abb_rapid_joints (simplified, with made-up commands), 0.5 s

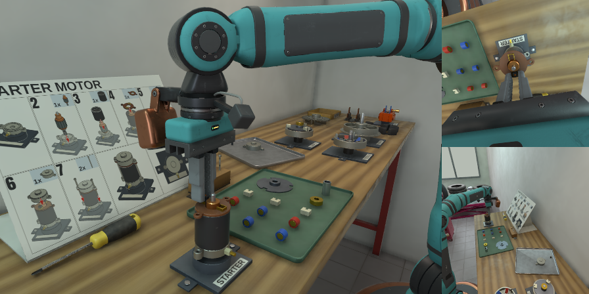R joints -39 6 90 1 85 54, 570 416 129, -2 1 -100, 26 97 0, 13. Camera 387 825 339, 34 -90 -29, -93 -36 3
MoveAbsJ [-38.8,6.0,89.9,1.2,84.7,53.8], v10, fine, tool0;
g_MoveTo 13.4;

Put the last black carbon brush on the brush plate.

MoveAbsJ [-35.9,4.7,88.3,1.1,87.8,44.4], v80, fine, tool0;
